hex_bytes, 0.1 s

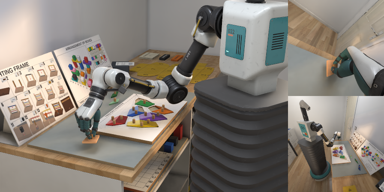R -195 623 1280, -1 100 0, -55 0 -83, 1, tips 15 34 124, 16 57 125, 7 44 67, -9 40 59, -21 40 54. Base. Camera 1567, 0 34 94, 100 0 0

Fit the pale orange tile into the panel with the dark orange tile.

8008057FC800800800FFF80080080080080080080080080080180B7EF7FD80A7F2800800800
